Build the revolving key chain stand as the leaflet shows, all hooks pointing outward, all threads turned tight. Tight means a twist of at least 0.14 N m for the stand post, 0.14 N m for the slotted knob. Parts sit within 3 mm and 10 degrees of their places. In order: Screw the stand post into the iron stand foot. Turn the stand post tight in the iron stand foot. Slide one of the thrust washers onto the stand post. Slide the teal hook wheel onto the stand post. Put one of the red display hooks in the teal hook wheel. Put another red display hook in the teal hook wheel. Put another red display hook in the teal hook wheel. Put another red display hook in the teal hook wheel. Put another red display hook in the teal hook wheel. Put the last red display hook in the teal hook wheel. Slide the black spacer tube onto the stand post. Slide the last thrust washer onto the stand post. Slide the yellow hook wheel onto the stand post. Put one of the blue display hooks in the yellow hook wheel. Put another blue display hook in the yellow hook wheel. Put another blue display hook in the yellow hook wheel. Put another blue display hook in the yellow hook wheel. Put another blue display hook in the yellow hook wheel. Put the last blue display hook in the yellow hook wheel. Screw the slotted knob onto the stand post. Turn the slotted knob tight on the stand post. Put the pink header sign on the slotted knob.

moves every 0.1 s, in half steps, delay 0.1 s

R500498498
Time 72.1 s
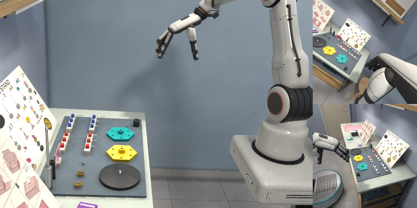C523 R536593618500600500400500491136t521485675i530648677m506649678r482650673l460647646e602511530

B501496500
B504485500
B507471499
B510458498
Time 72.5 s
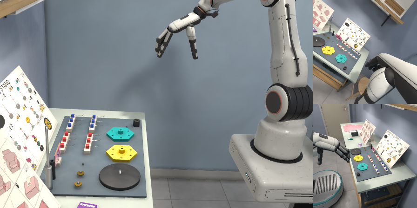C523 R535593622500600501400500491136t521484675i530648677m506649678r482650673l460647646e601511533

B513448498
B514443499
B514442499
B513446498
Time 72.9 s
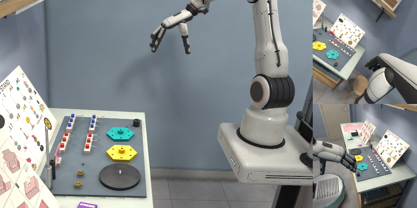C523 R527593645500600500400500492136t521484675i530648677m506649678r482650673l460647646e595511553

B512454498
B509463499
B506477499
hold
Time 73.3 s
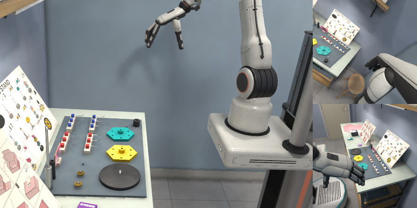C523 R522594664500600500400500492136t521484675i530648677m506649678r482650673l460647646e588511574

hold
hold
hold
hold
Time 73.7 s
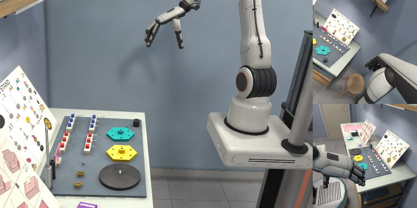C523 R522593664500600500400500492136t521484675i530648677m506649678r482650673l460647646e587511575

hold
hold
hold
R500502498
R500510498e500512502
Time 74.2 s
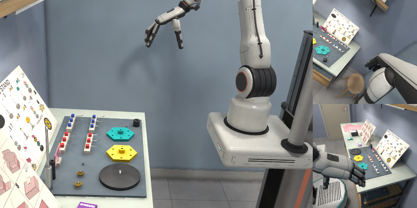C523 R522593664500600500400500492136t521484675i530648677m506649678r482650673l460647646e587511576

R500520498e500524500
R500530498e500534500
R500538498e500538500
R500550498e500542502
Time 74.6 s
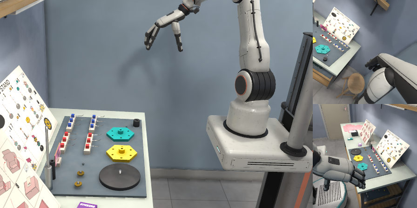C523 R522597664500600500400500492136t521484675i530648677m506649678r482650673l460647646e587515576

R502548496e500542502
R500542496e500542500
R500540496e500542500
R500542498e500544500
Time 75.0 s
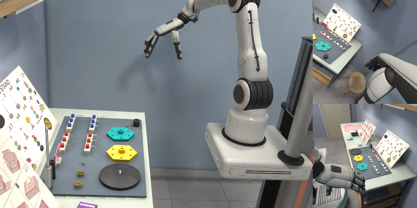C523 R522608664500600500400500492136t521484675i530648677m506649678r482650673l460647646e587524576

R500542498e500544502
R500540498e500542500
R500538498e500540500
R500536498e500540500
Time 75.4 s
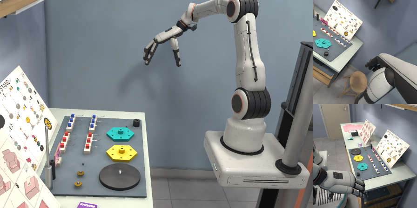C523 R522618664500600500400500492136t521484675i530648677m506649678r482650673l460647646e587533576

R502536496e500540500
R502540496e500542500
R500540498e500542500
R500540498e500542500
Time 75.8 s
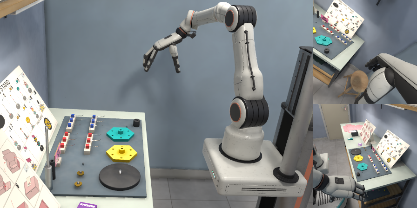C523 R522627664500600500400500492136t521484675i530648677m506649678r482650673l460647646e587542576

R500538498e500542500
R500540498e500542500
R500540498e500542500
R500538498e500540500
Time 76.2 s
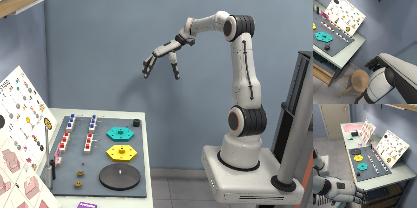C523 R522636664500600500400500492136t521484675i530648677m506649678r482650673l460647646e587552576

R500536498e500540500
R500528498e500540498
R500518498e500532498
R500506498
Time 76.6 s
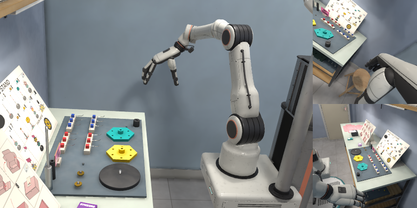C523 R522643664500600500400500492136t521484675i530648677m506649678r482650673l460647646e587560576

hold
hold
hold
hold
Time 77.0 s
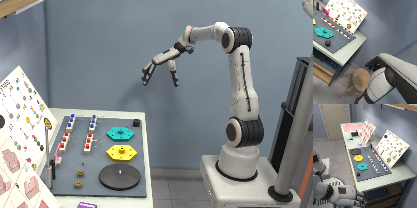C523 R521645664500600500400500492136t521484675i530648677m506649678r482650673l460647646e587562576

hold
Rr500499500
Ri502500500m501500500r500474501l501492504
Ri503500500m502500500r501432485l504456509
Ri503500500m503500500r503412443l509416484
Rr503439428l509419444
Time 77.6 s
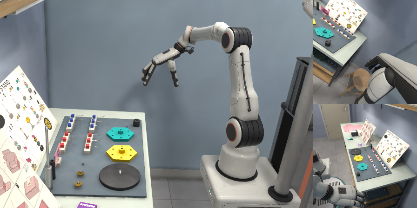C523 R522645664500600500400500492136t521485675i532648677m507649678r482618673l461633652e587562576

Rr502477441l506458435
Rl501493460
Rr501500493l500502484
R500498496t500502501i500495501m500498500r501500497l501500493
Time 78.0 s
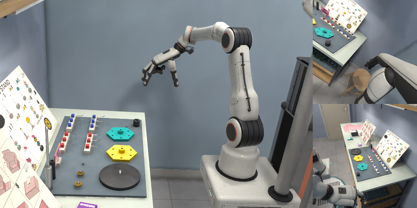C523 R522645665500600500400500492136t521484675i533648677m509649678r485557597l469555591e587562576

R497498486t500507501i500489501m500492500
R490498473498498500500t500512502i501486501m500488500r500500498
R475498448t500514501i501489500m500488500
R464500428496498500500i500489500m500488500
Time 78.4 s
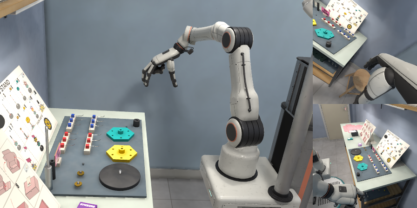C523 R521645663500600500400500492133t521488676i533639678m509644678r486557594l470555585e587561574

R455498411494496500500i500489500m500488500
R454498403494496500500t500503498i500489500m500488500
R454498403494496500500t500508500i500489500m500488500
R452498401494496500500t500511500i500489500m500488500
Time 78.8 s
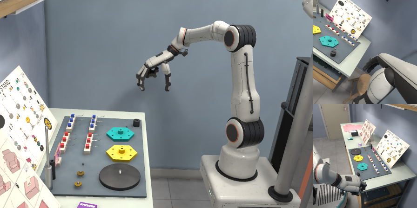C523 R512645644501600496401500490102t522501677i534623678m509626678r486557594l470555585e587557564

R452498403492496500500t500512500i500489500m500488500
R452498401492496500500t500510500i500488500m500488500
R452498401494496502500t500510500i500488500m500488500
R452498401494496502500t500511500i500494500m500489500
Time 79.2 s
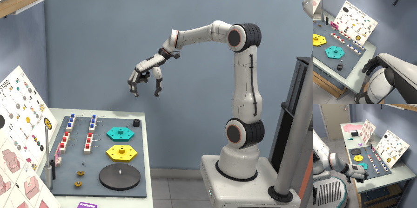C523 R501645623502600492401501487074t522514677i534609678m509611678r486557594l470555585e588554555

R454498405492496500500t500510500i500495500m500495500
R454498405492496500500t500511500m500496500
R454498405492496502500t500501500i500497500
R454498403494496502500t500511498i499493498m500492498r500501497l500501498
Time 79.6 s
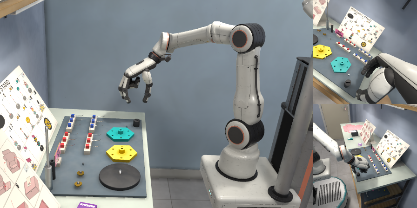C523 R491644602503599488401501484053t522527677i534601678m509601678r486557594l470555585e590553548

R454498405494496502500t500503500i500500499m501500500r499500500l501500500
R452498403492496502500t500506499i500498499m500498499r499500500
R452498403492496500500t501512498i500496500m500496499r500500497l500500498
R454498405494496500500t500500501i500502501m500502501r500500501l500500501
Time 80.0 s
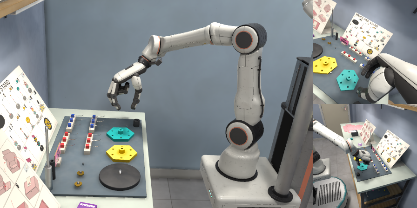C523 R480644580504599484402501480043t522533676i533598677m509598677r486557593l470555584e590553544

R454498405494496502500t499497501l500500501
R454498407492496502500m500505501
R454498409
R457498417494498502500
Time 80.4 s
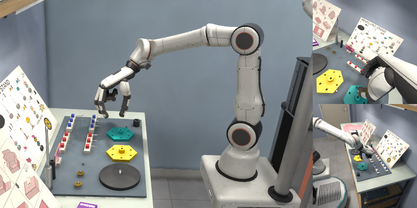C523 R470644559506598480403501477044t521534677i533599678m509600678r486557594l470555585e587553543

R470498438494498502500
R480498461
R491498483
R498498498498500502500
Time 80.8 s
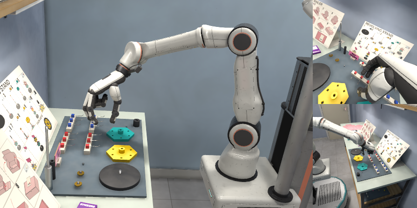C523 R463644545507597477403501476045t521533677i533600678m509600678r486557594l470555585e584553542

hold
hold
hold
hold
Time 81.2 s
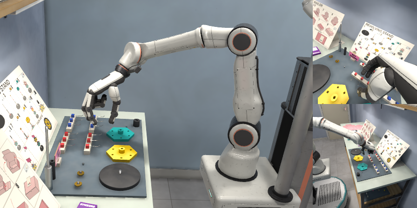C523 R463644544506597476403500476045t521533677i533600678m509600678r486557594l470555585e584553542

R502498500
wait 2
R497498490
R488498473498498500500
R475498448
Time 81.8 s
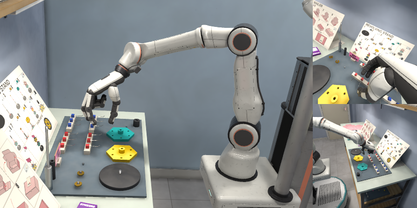C523 R462644543506597476403500475045t521533677i533600678m509600678r486557594l470555585e584553542

R464498430496498500500
R455498413494496500500
R454498409494496500500
R452498405494496500500
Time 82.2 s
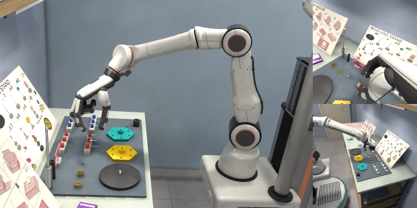C523 R453644527508596473404501473045t521533677i533600678m509600678r486557594l470555585e578555541

R452496405494496500500
R452496403492496500500
R452498405492498502500
R452498407492498502500
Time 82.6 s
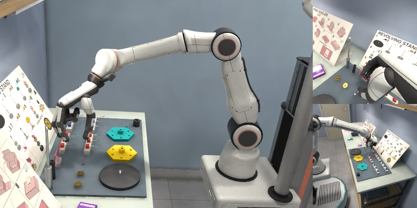C523 R443644506511595470405501470045t521533677i533600678m509600678r486557594l470555585e568558538

R452496407494498502500
R455496413494498500500
R459496419494498500500
R470498442494498502500
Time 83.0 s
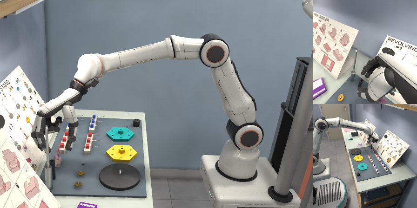C523 R433643486513594467406502467045t521533677i533600678m509600678r486557594l470555585e557563533

R482496465
R493496486
hold
hold
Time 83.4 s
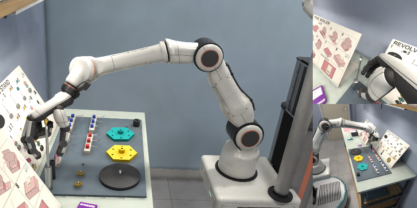C523 R429643479513593466406501467045t521533677i533600678m509600678r486557594l470555585e552567530

R502498502
R502498500
R507500488500504500500
R509504477500508500500
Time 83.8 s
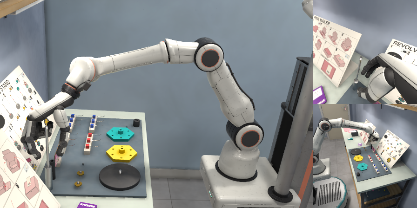C523 R429643479512593465406500467045t521533677i533600678m509600678r486557594l470555585e552567530

R512514469500510500500
R512526471500510500500
R509534481500508500500
R505536490
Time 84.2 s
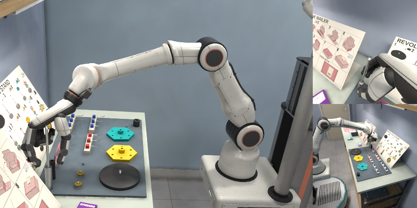C523 R431648472510593464404501474045t521533677i533600678m509600678r486557594l470555585e554565528

R502530498
R502520500
R502510502
hold
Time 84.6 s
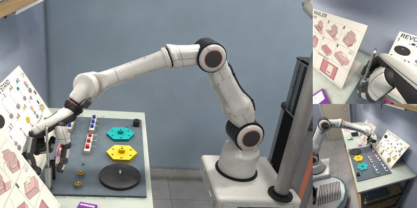C523 R431654472510593464403501475045t521533677i533600678m509600678r486557594l470555585e553566527

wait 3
Rt500504500i500497500m500498500
Rt500506500i500495500m500495500
Rt500506500i500495500
Rt500505500i500495500m500495500
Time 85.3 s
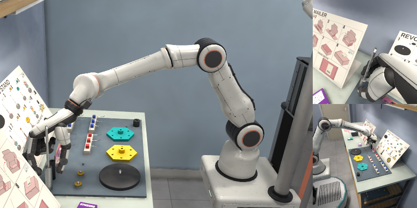C523 R431654472510593464403501475040t521536677i533597678m509598678r486557594l470555585e553566527

Rt500504500i500495500m500495500
Rt500504500i500495500m500495500
Rt500504500i500495500m500495500
Rt500504500i500495500m500495500
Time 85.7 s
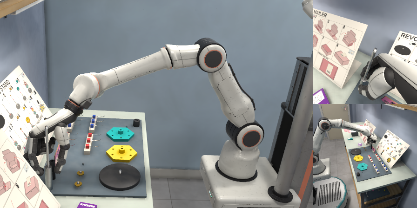C523 R431654472510593464403501475029t521541677i533592678m509592678r486557594l470555585e553566527

Rt500504500i500494500m500495500
Rt500504500i500494500m500495500
Rt500504500i500494500m500495500
Rt500501500i500494500m500495500
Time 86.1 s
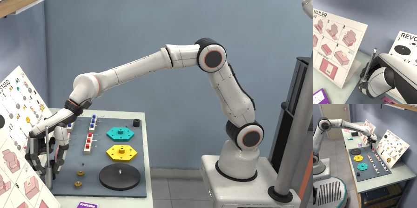C523 R431654472510593464403501475017t521546677i533584678m509586678r486557594l470555585e553566527

Rt500505498i500497499m500498499r500500499l501500499
Rt501515495i499494497m500495497r500500496l501501497
Rt502525491i498491495m500492495l501501496
Rt503525492i498489496m499490495r500500496l501501496
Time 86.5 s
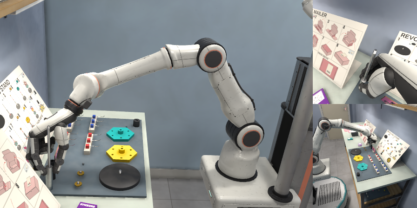C523 R431654472510593464403501475014t521546677i534581678m509583678r486557594l470555584e553566527

R502494502m499489495r500500496l501501496
R502486502r500500496
R502476502i497488496r500501496l500501497
R502470500r500501496l500501497
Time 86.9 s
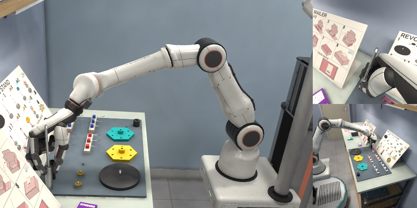C523 R431654472510593464403501475011t521550676i534581678m508584677r486557587l470557579e553566527

R504470500500498500500
R508476502500486500500r500501496l500501497
R514478507498472500500
R527482512498454500500r500501497l500501497
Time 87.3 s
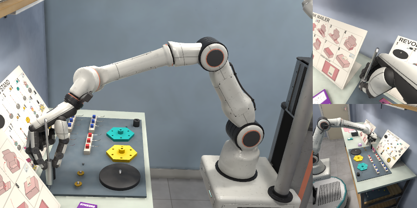C523 R432648472510593465404500473011t521550676i534581678m508584677r486558584l469558576e554565527

R539484516500442500500r499502498
R549486517498434500500
R555488517498432498500
R557490520498430498500r500502499
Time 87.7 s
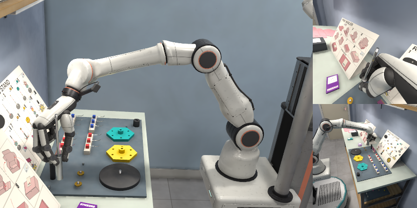C523 R440645475523593472423500436011t521550676i534581678m508584677r486560580l469559572e549569530

R559490520498430498500
R561494518500430496500
R563494518500430496500
R563494516500430496500
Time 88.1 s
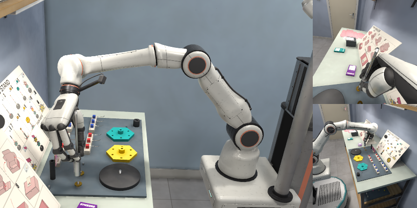C523 R453643479533593487465500406011t521550676i534581678m508584677r486561579l469559572e542575530

R565494516500430494500
R567496516500430494500
R567498518500430494500
R565496516502434496500
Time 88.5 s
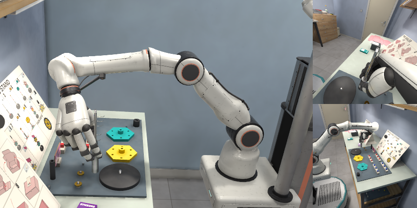C523 R465643483535593503509500400011t521550676i534581678m508584677r486561579l469559572e537580527

R559496514502440496500
R547496511502456494500
R532500508502472494500
R516500505502486496500
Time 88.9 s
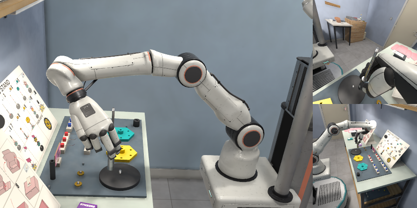C523 R478642488530593520555500416011t521550676i534581678m508584677r486561579l469559572e538579522

hold
hold
hold
R502500502500500498500
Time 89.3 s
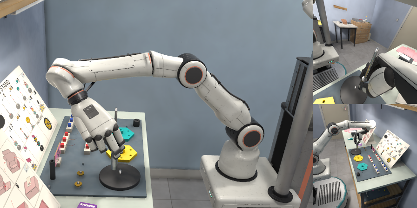C523 R480642488529593522560500420011t521550676i534581678m508584677r486561579l469559572e538580521

hold
R506498504
R513500511498500500500
R521502517496500502500
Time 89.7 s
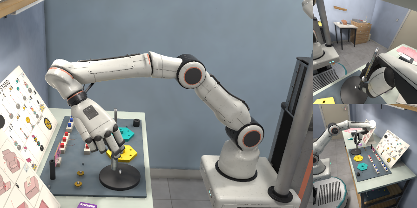C523 R480643488531593523560500420011t521550676i534581678m508584677r486561579l469559572e538580521

R525506524496500502500
R521508519496500502500t504521493i497487495m500488495
R513512513
R506512506
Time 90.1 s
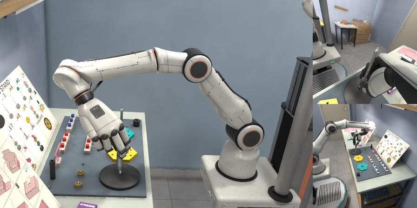C523 R484644492529593520560498420011t522550676i534581678m509584677r486561579l469559572e542575524

R502510504
R502510502
R502510502
R502510502500500500500
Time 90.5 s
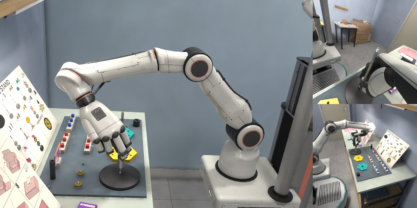C523 R485646493530593520560498420011t523550676i534581678m509583677r486561579l469559572e543574524

R502510502
hold
Rt501522493m499489495
hold
R502504502
R502494502
R496486498
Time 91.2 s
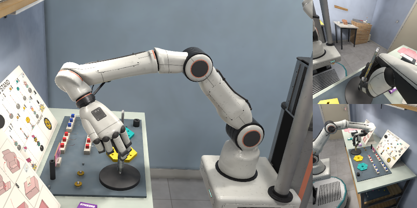C523 R485646493530593520559498420011t523550676i534581678m509583677r486561579l469559572e543575524

R489478491
R483480487
R481490485
R485498489
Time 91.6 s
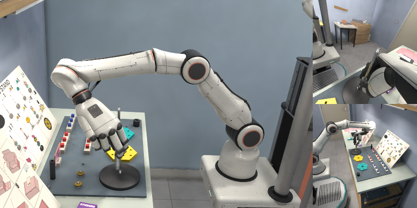C523 R482643490530593520560498420011t522550676i534581678m508583677r486561579l469559572e541577523

hold
R500498500
hold
hold
R511498509498500502500
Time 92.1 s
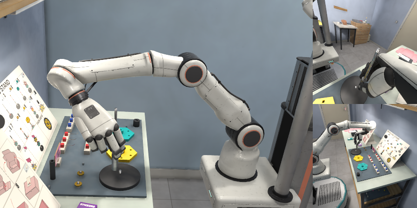C523 R480643489530593520560498420011t522550676i534581678m508583677r486561579l469559572e538579522

R523500517498500504500
R527504520
R523510515498500502500
R513514509
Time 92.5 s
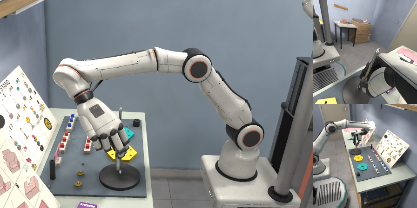C523 R484644492528594519560498420011t522550676i534581678m508583677r486561579l469559572e543575524

R506512504
R502512502
R502510502
hold
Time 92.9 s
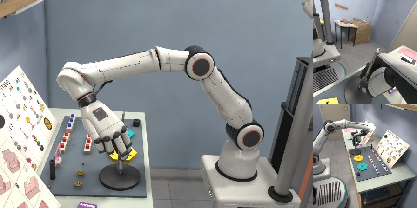C523 R485647493528594518560498420011t522550676i534581678m508583677r486561579l469559572e544573525

hold
R502500502t501521493i497488495m500490495
R502502502500502502500t501519494i497489496m500490496
R502502502500510500500t501518494m500491496
R502500502500520500500t501517494i498490496
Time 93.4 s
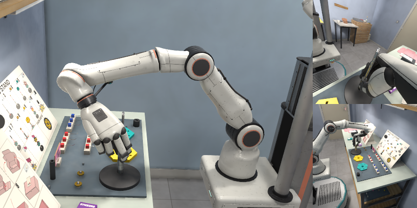C523 R485648493528594518559498419011t522550676i533581678m509583677r486561579l469559572e544573525

R500502504500532500500t501516495m500492496
R502502506500544500500
R502500508498556502500i498491497m500492497
R502500508498564502500t501515496
